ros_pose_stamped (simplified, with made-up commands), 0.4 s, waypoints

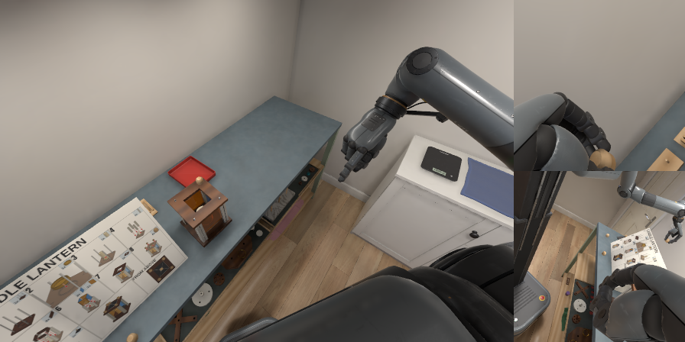R 368 -393 406, -2 -3 -100, -17 98 -3, 0, tips 35 77 94, 30 110 121, 6 40 65, -13 37 60. L 526 562 288, -1 0 -100, -95 -32 0, 16, tips 17 -30 123, 25 -62 125, 6 -63 124, -14 -43 56. Base. Camera 123 -27 799, 61 -23 -76, -35 -94 0
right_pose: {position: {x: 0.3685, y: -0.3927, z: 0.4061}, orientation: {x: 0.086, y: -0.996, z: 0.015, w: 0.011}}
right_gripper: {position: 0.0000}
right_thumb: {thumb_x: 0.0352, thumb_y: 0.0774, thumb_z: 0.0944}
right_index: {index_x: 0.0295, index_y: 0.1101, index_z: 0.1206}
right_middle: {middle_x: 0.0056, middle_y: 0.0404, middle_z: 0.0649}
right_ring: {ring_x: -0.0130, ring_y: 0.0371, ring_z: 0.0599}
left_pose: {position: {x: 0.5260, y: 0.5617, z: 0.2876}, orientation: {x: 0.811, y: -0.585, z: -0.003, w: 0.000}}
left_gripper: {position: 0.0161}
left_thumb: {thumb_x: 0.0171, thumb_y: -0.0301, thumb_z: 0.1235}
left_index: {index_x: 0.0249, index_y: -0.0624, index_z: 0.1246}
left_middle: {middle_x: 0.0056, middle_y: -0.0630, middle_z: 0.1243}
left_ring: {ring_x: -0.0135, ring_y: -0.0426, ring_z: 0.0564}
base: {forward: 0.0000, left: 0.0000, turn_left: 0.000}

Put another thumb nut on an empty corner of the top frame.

right_pose: {position: {x: 0.3683, y: -0.3931, z: 0.4058}, orientation: {x: 0.086, y: -0.996, z: 0.014, w: 0.011}}
right_thumb: {thumb_x: 0.0352, thumb_y: 0.0773, thumb_z: 0.0944}
right_index: {index_x: 0.0294, index_y: 0.1101, index_z: 0.1206}
right_middle: {middle_x: 0.0056, middle_y: 0.0404, middle_z: 0.0648}
right_ring: {ring_x: -0.0127, ring_y: 0.0371, ring_z: 0.0598}
left_pose: {position: {x: 0.5462, y: 0.4176, z: 0.3178}, orientation: {x: 0.758, y: -0.652, z: -0.003, w: 0.002}}
left_gripper: {position: 0.0016}
left_thumb: {thumb_x: 0.0193, thumb_y: -0.0487, thumb_z: 0.1176}
left_index: {index_x: 0.0239, index_y: -0.0526, index_z: 0.1216}
left_middle: {middle_x: 0.0056, middle_y: -0.0548, middle_z: 0.1209}
left_ring: {ring_x: -0.0134, ring_y: -0.0426, ring_z: 0.0564}
